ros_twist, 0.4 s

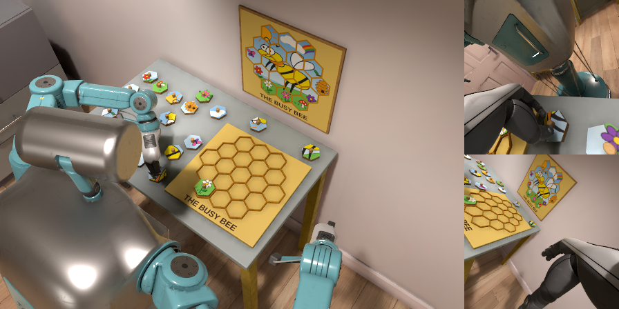R 379 -404 192, 0 0 -100, 97 26 0, 96, tips 15 -12 123, 21 106 124, 4 106 125. L 385 173 43, 0 0 -100, 65 76 0, 11, tips 15 -29 124, 15 -65 126, 6 -43 74. Base. Camera -13 -525 1104, 44 40 -80, 62 -78 -5

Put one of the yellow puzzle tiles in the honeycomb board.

right_twist: {linear: {x: 0.000, y: 0.000, z: 0.000}, angular: {x: 0.00, y: 0.00, z: 0.00}}
right_gripper: {position: 0.096}
right_thumb: {thumb_x: 0.000, thumb_y: 0.000, thumb_z: 0.000}
right_index: {index_x: 0.000, index_y: 0.000, index_z: 0.000}
right_middle: {middle_x: 0.000, middle_y: 0.000, middle_z: 0.000}
left_twist: {linear: {x: 0.000, y: 0.000, z: -0.035}, angular: {x: 0.00, y: 0.00, z: 0.00}}
left_gripper: {position: 0.002}
left_thumb: {thumb_x: 0.002, thumb_y: -0.007, thumb_z: -0.001}
left_index: {index_x: 0.002, index_y: 0.009, index_z: -0.001}
left_middle: {middle_x: 0.000, middle_y: 0.000, middle_z: 0.000}
cmd_vel: {linear: {x: 0.000, y: 0.000}, angular: {z: 0.000}}
